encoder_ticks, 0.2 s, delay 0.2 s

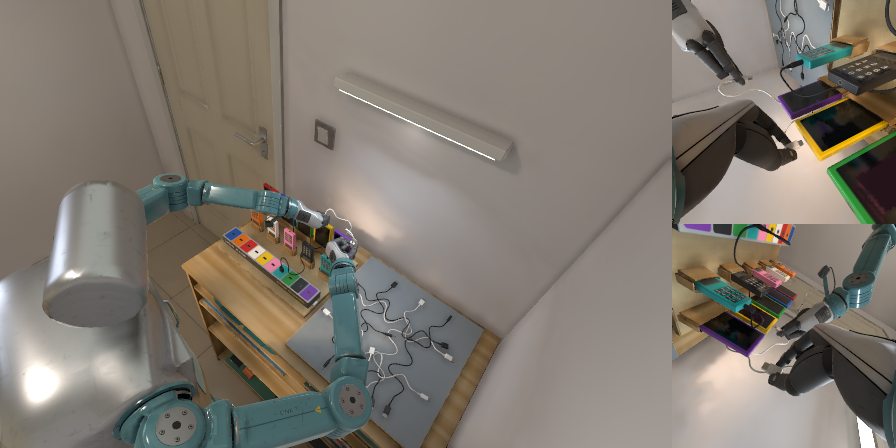R joints 74 25 -76 82 50 -14 -61, 668 12 1038, 94 20 -27, -21 98 0, 2, tips 18 35 124, 18 59 125, 7 45 63. L joints 75 40 -76 87 34 -31 -30, 694 181 1005, 84 26 -48, -27 96 5, 0, tips 15 -38 124, 16 -58 125, 7 -45 63. Torso joints 319. Base. Camera 128 -465 1843, 49 50 -71, 78 -62 9
2885,2327,1184,2981,2616,1885,1352,2,18,35,124,18,59,125,7,45,63,2896,2501,1188,3040,2434,1694,1708,0,15,-38,124,16,-58,125,7,-45,63,319,0,0,2048

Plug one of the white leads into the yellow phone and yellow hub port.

2885,2327,1184,2981,2616,1885,1352,0,21,60,114,20,35,114,7,45,63,2873,2505,1202,3038,2424,1728,1721,0,17,-60,115,21,-35,114,7,-45,63,319,0,0,2048
